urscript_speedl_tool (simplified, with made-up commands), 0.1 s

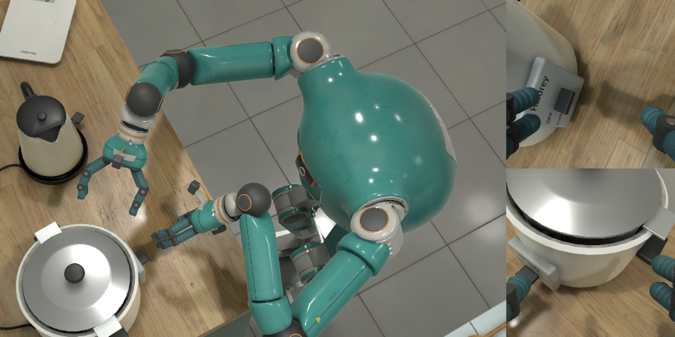R -173 1492 605, -30 69 -66, -95 -15 28, 94, tips 0 -56 146, 12 55 147, -12 55 147. L -41 1572 573, -71 70 -3, 49 53 70, 79, tips 0 48 145, 12 -48 147, -12 -48 147. Camera 1700, 8 90 42, 100 -9 0

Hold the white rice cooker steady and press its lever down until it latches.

right: speedl(in_tool([0.005, 0.005, 0.005, 0.00, 0.00, 0.00]), a=5)
right: rq_move(64)
right: set_thumb([0.000, 0.000, 0.000])
right: set_index([0.000, 0.000, 0.000])
right: set_middle([0.000, 0.000, 0.000])
left: speedl(in_tool([-0.006, -0.004, 0.007, 0.00, 0.00, 0.00]), a=5)
left: rq_move(95)
left: set_thumb([0.000, 0.000, 0.000])
left: set_index([0.000, 0.000, 0.000])
left: set_middle([0.000, 0.000, 0.000])
